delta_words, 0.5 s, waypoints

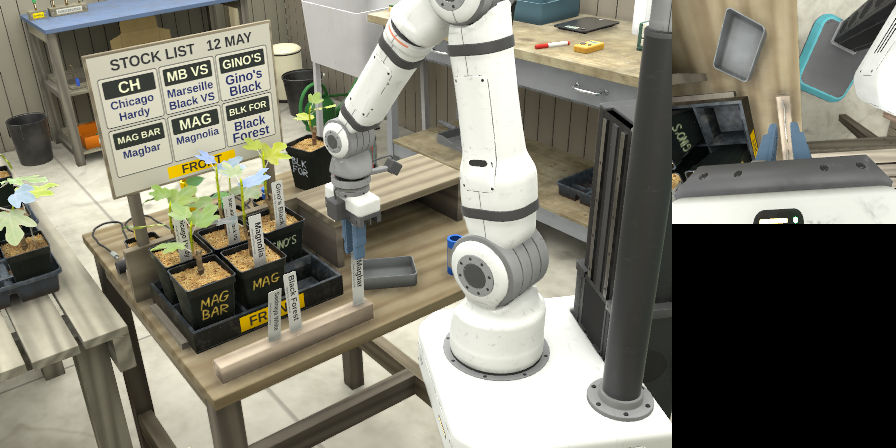R -10 666 1200, -1 100 1, 54 2 -84, 18. Base. Camera 822, -3 45 89, 100 7 0

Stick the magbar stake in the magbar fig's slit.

R down 14 tipaway 0 close 18 B500500500
